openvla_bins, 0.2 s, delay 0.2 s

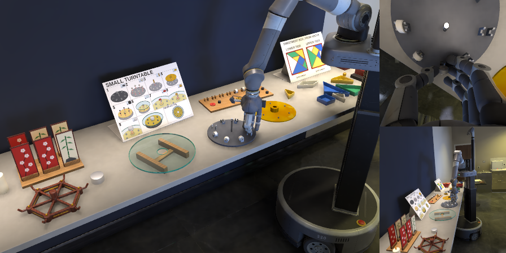R 289 4 1714, 3 85 53, 35 -50 79, 19, tips 0 -20 175, 30 16 176, 0 22 179, -30 14 176. Base. Camera 972, -4 -85 -53

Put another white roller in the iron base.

129 131 130 128 128 128 7 128 128 128 128 128 128 128 128 128 128 128 128 128 128 128
